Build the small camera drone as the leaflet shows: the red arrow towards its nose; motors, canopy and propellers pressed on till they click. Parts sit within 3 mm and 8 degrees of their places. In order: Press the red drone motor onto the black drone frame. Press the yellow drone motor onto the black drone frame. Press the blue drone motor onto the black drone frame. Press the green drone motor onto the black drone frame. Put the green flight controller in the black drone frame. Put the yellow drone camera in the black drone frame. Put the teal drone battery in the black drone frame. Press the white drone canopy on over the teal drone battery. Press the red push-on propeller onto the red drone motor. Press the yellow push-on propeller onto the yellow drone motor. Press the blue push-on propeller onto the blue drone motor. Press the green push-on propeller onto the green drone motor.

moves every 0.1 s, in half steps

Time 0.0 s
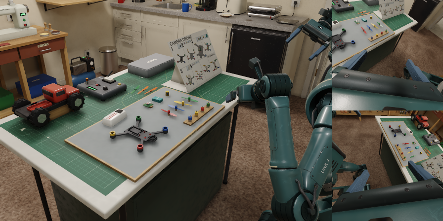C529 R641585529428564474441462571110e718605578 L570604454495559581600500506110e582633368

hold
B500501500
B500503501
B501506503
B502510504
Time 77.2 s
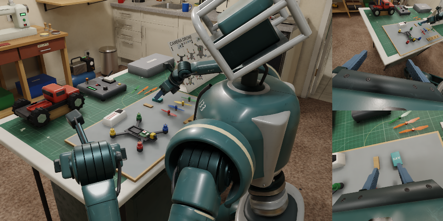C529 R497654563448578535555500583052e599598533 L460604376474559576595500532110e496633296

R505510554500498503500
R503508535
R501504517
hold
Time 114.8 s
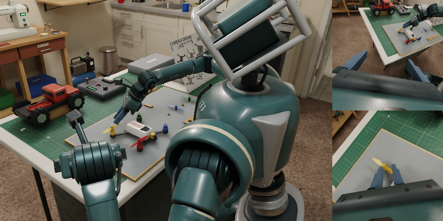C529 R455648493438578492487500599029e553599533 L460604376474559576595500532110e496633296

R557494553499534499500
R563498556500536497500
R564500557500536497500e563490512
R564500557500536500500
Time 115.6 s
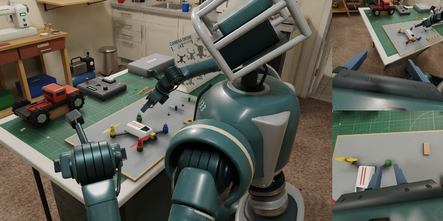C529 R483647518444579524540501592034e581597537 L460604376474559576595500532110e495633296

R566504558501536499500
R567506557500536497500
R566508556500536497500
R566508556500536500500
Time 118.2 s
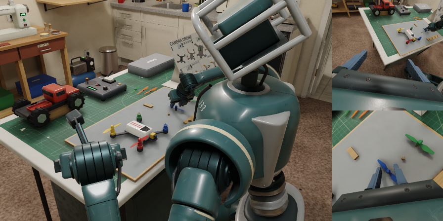C529 R517661549478581555593500538034e601598533 L460604376474559576595500532110e495633296

hold
hold
hold
hold
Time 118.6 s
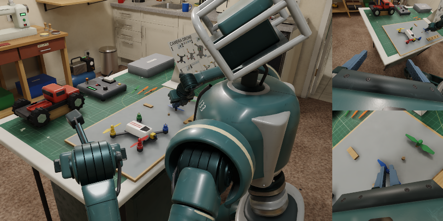C529 R517661549478581555593500538011e601598533 L460604376474559576595500532110e495633296

hold
R499498501
R497486503
R493476502
R485472505501492501500
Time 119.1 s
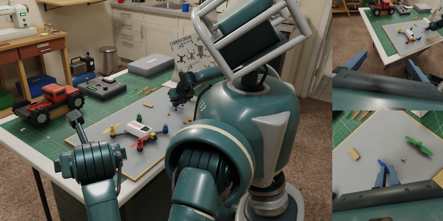C529 R516658549478581555593500538011e601597533 L460604376474559576595500532110e495633296

R477474504501480501500
R474472498500472500500
R471468487500466500500
R472468471499464501500
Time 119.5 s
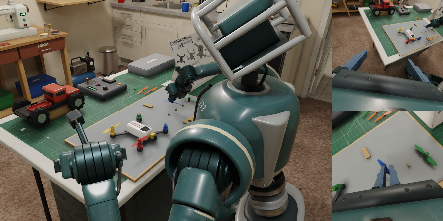C529 R510652548467580550583500555011e602596532 L460604377474559576595500532110e495633296

R474472460499464501500
R480480451500464500500
R487486447500462500500
R491490445500462500500
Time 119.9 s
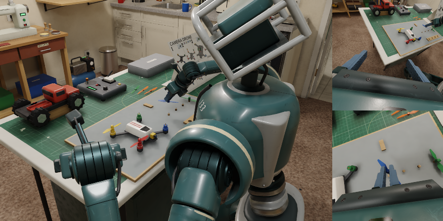C529 R506647538455580539564500576011e605595531 L460604376474559576595500532110e495633296

R492494444500464500500
R496496442500464500500
R501498443500464500500
R502500442497464500500
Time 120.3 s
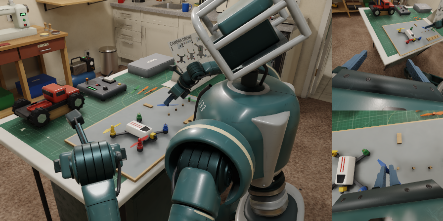C529 R505646525446580525541499591011e608594530 L460604376474559576595500532110e495633296

R505502442497464500500
R508504445500462500500
R511504444500462500500
R511504447500464500500
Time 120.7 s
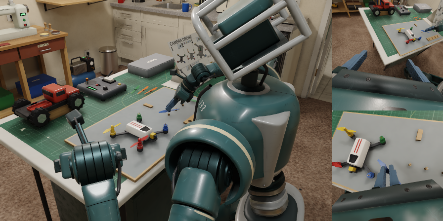C529 R507646513441580508514500599011e612594528 L460604376474559576595500532110e495633296

R511504453500464500500
R513506460500464500500
R513504463499462499500e512504492 Le501500501
R512504470499462499500
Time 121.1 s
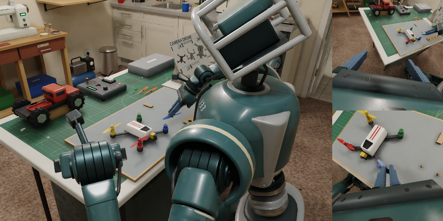C529 R510647503441581492486500599011e615593527 L460604376474559576595500532110e496633296

R509502476500464500500
R509504481500470500500
R507502487500476500500
hold
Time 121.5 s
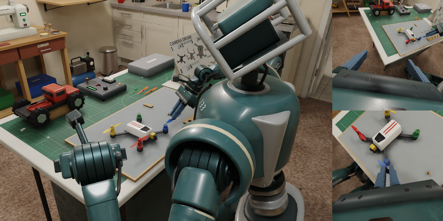C529 R512648499445580478464500593011e615593526 L460604376474559576595500532110e496633296

R500500497500496500500
hold
hold
R491500497
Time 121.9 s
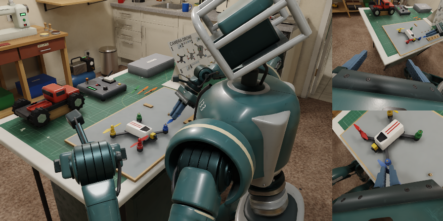C529 R512648499445580477462500592011e615593526 L460604376474559576595500532110e496633296

R480502492
R470502488
R464502486500502500500
R470504488
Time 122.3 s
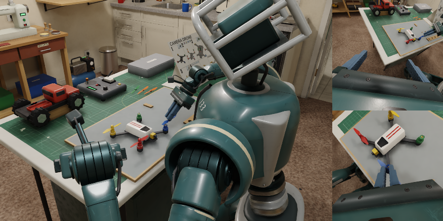C529 R506648496445581478462500593011e608594530 L460604376474559576595500532110e496633296

R480504492
R490508496
R496510499
R500512500
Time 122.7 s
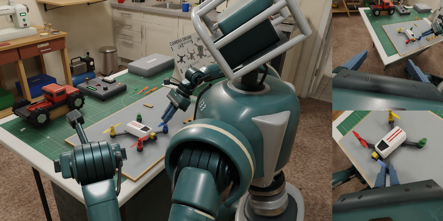C529 R503650495445580478463500593011e604595532 L460604376474559576595500532110e496633296

R501512501
hold
hold
R500500500
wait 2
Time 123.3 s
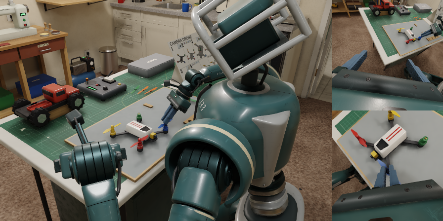C529 R503651495445580478463500593011e604595532 L460604376474559576595500532110e496633296

R500508500
R500514500
R501516501
R501522501
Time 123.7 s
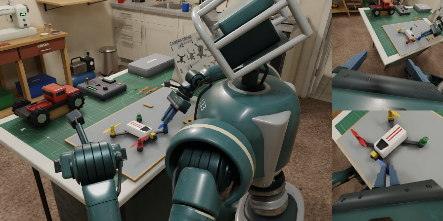C529 R503652495444580478462499593011e604595532 L461604376474559576595500532110e496633296

hold
R501522501
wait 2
R501510501
R501502501500502494513
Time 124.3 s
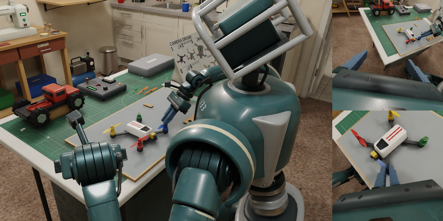C529 R503652495444580478462499593011e604595532 L460604376474559576595500532110e496633296

hold
R500498500
hold
R500496500
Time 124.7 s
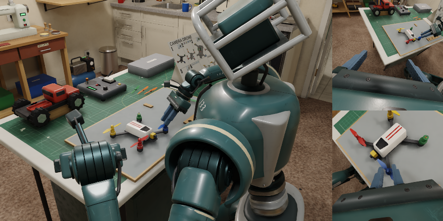C529 R503652495445581478463500593024e604596532 L460604376474559576595500532110e496633296

R500488503
R503478508
R508478521501508501500
R513486534501520501510
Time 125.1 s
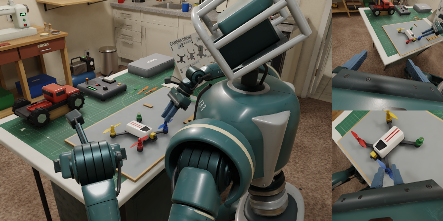C529 R504648498444581480465500594024e606595531 L460604376474559576595500532110e496633296

R517488546500528500500
R520490554499534501500
R523492560500536503500
R525494561501536501500
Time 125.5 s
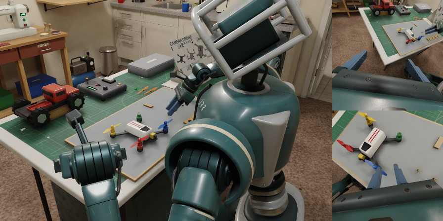C529 R508646509440580494489500599034e615593527 L460604376474559576595500532110e496633296

R524496563501536501500
R525498564501538501500e529502483
R526498566501538501500e526504483
R528500564501536501500e523502484
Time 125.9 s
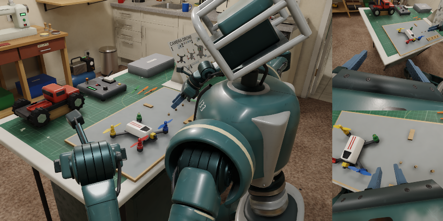C529 R514645523440579512518499598034e621593522 L460604376474559576595500532110e496633296

R526502563500536500500
R526502563500536500500
R528502564501536501500
R529504563501536501500
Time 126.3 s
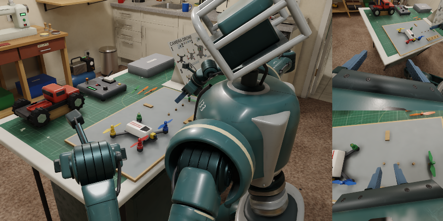C529 R520646537445579528544499590034e625593520 L460604376474559576595500532110e496633296

R528506561501538501500
R528506561501538501500
R529508563500536500500
R529510563500536500500
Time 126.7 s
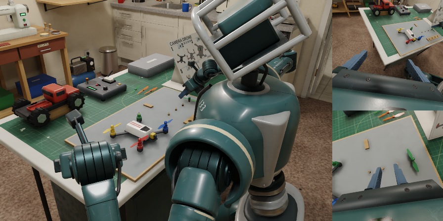C529 R526647551454578542567499574034e625592519 L460604376474559576595500532110e496633296

R528514558501536501500
R526514554501536501500
R526514549501536501500
R521516542501536501500
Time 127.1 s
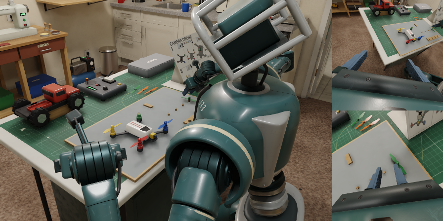C529 R532650563467578554585500553034e623592521 L460604376474559576595500532110e496633296

R518514533501538501500
R517514526500536500500
R513512518501530499500
R509508511501522499500
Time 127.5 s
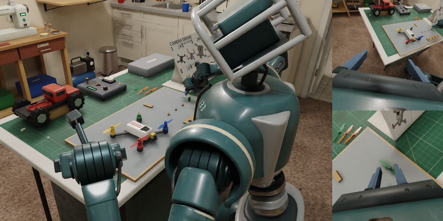C529 R535653569481577561596500529034e618593525 L460604376474559576595500532110e496633296

R503504506500512500500
R501502501500504500500
R500500500
hold
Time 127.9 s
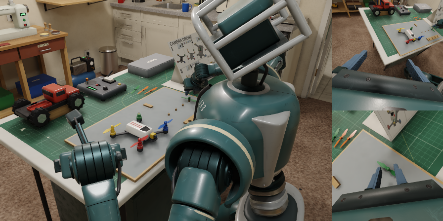C529 R536654570485577562597500524034e617593525 L460604376474559576595500532110e496633296

hold
hold
R499506504
R497514509
R495524512
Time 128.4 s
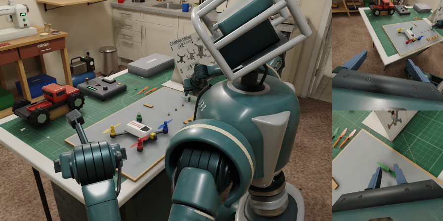C529 R535656572485577562597500524034e616594526 L460604376474559576595500532110e496633296

R495526512
R496522507
R500516503
R500508500
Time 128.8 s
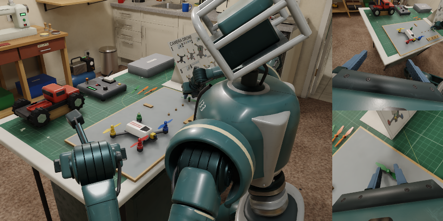C529 R535660573485577562597500524034e614594527 L460604376474559576595500532110e496633296

hold
hold
R500500500501500501466
hold
hold
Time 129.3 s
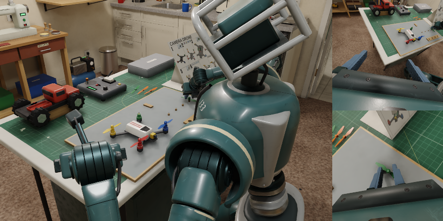C529 R535661573485577562597500524022e614594527 L460604376474559576595500532110e496633296

hold
hold
hold
R500492500
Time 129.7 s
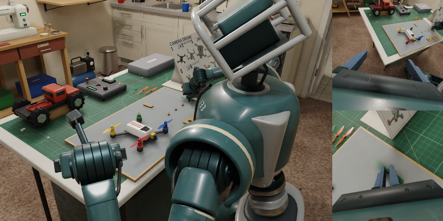C529 R535661573484577562597500524011e614594527 L460604376474559576595500532110e496633296

R499480499
R491470492500496500500
R483464486500486500500
R472464477499476499500
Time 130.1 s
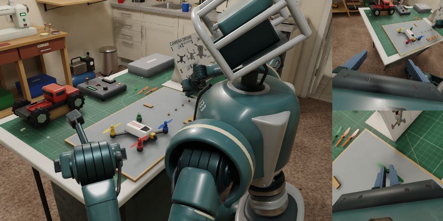C529 R533655571482577562596500528011e615594526 L460604376474559576595500532110e496633296

R462464465500468500500
R453468456500462500500
R447472451500460500500
R446478450499462501500
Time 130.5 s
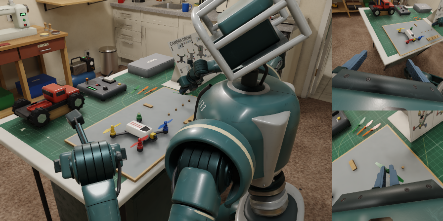C529 R523648562466577554585500553011e616593526 L460604376474559576595500532110e496633296

R444484448499462501500
R443488447500462500500
R444490445500462500500
R444492445500462500500
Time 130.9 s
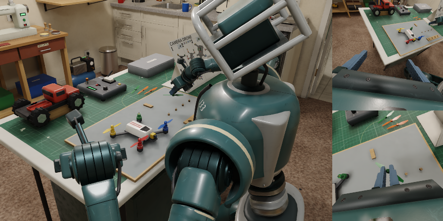C529 R511644550452577542566500575011e612594528 L460604376474559576595500532110e496633296

R446494447500462500500
R446498444500462500500
R446500444500462500500
R446502444499462501500
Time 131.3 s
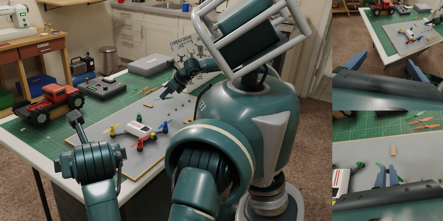C529 R499644538442577527542499591011e605595531 L460604376474559576595500532110e496633296

R447504445499462501500e462500514
R450506448500460500500e459498514 Le504500501
R454508452500462500500e461502513
R463510457500462500500e468502511
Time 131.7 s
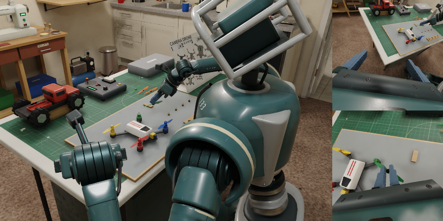C529 R488645527437577509513500599011e597595534 L460604376474559576595500532110e496633297

R470510464500462500500
R479508472500466500500
R487508479500472500500
R491506489500480500500
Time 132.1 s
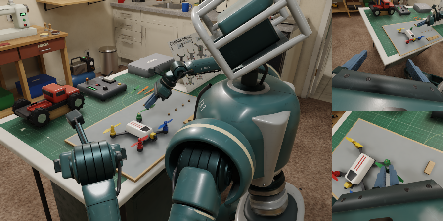C529 R483647520437577493488499599011e592595535 L460604376474559576595500532110e496633296

hold
R499500499
hold
hold
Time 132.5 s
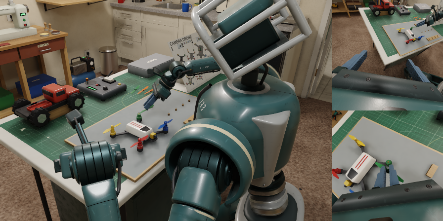C529 R482647520437577490484499599011e591596535 L460604376474559576595500532110e496633296

R492502500
R480502498
R470504497
R465504497500502500500
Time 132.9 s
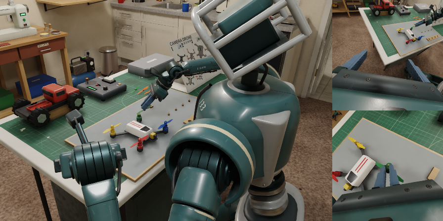C529 R478648519437577490484499599011e587596536 L460604376474559576595500532110e496633296

R469506498
R479506499
R490508499
R497510500
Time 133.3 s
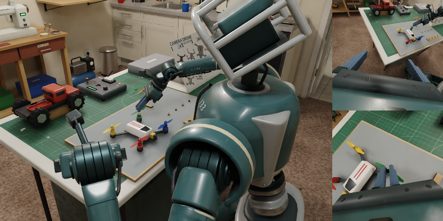C529 R473649519437577491485499599011e582597537 L460604376474559576595500532110e496633296

R500512500
R500512500
hold
R500502500
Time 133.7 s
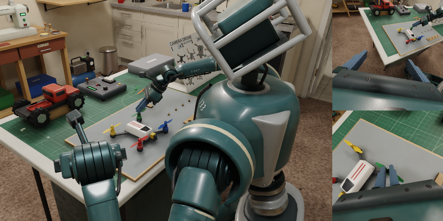C529 R473651519437577491485500599011e582597537 L460604376474559576595500532110e496633296

hold
hold
R500510500
R500518500
R503526500
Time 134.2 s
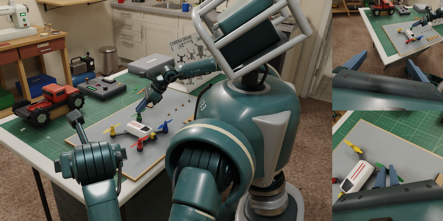C529 R473652519436576491485499599011e582598537 L461604376474559576595500532110e496633296

R503532500
R503534500
hold
hold
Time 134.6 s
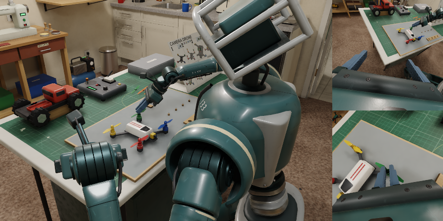C529 R473652519435575491485499599011e582598536 L461604376474559576595500532110e496633296

hold
R501514501
R501504501498500493513
R503500500
R500498500
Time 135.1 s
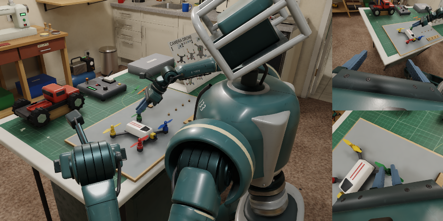C529 R474653519437577490485500599023e582598537 L460604377474559576595500532110e496633296

hold
R500498500
R500486500
R503470500
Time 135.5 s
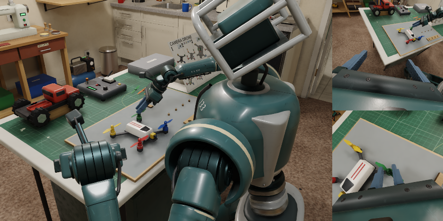C529 R473651519437577490485500599024e582598537 L460604377474559576595500532110e496633296

R510454501
R521442503500500500536
R540434507
R554430507
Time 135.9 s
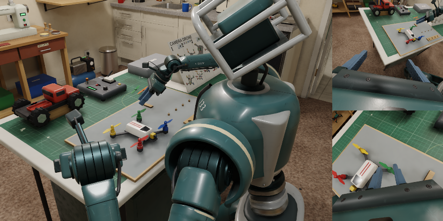C529 R478639520437577491485500599036e588595536 L460604376474559576595500532110e496633296

R557442506
R551456507
R536470506
R524482503
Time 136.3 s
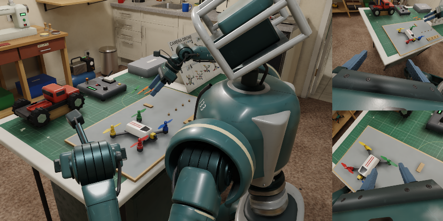C529 R489628521437577491485499599060e599593533 L460604376474559576595500532110e496633296

R513492501
hold
hold
hold
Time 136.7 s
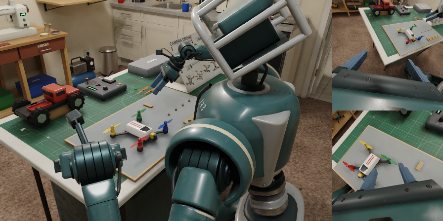C529 R491627521437577491485500599060e600593533 L460604376474559576595500532110e496633296

hold
hold
hold
hold
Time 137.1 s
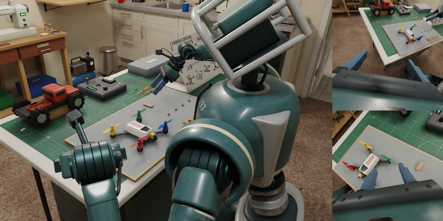C529 R491627521437577491485500599060e600593533 L460604376474559576595500532110e496633296

hold
hold
hold
hold
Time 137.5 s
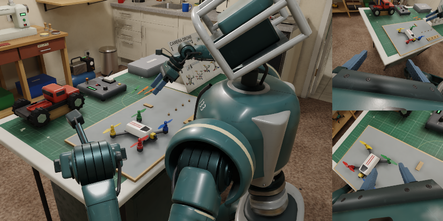C529 R491627521437577491485500599060e600593533 L460604376474559576595500532110e496633296

done
